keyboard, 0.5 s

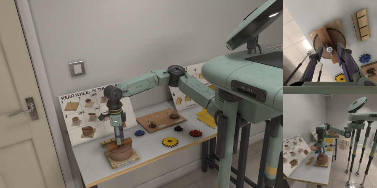R -165 630 969, 0 100 0, -3 0 100, 42. Base. Camera 743, -3 38 92, 100 8 0

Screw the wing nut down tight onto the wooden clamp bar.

> d30 r58 s5 i2 e8 j19 z28
